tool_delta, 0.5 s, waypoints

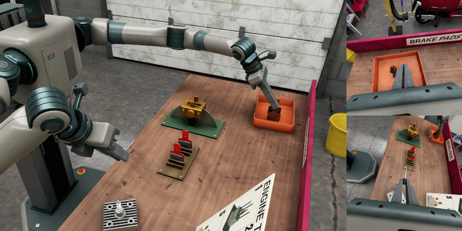R -133 511 570, 37 82 44, 90 -21 -38, 11. L 402 616 986, 56 81 -20, -34 0 -94, 3. Base. Camera 695, 0 56 83, 100 0 0

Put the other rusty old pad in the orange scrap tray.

R500500500500500500489 L502500496500500500497 B500500500
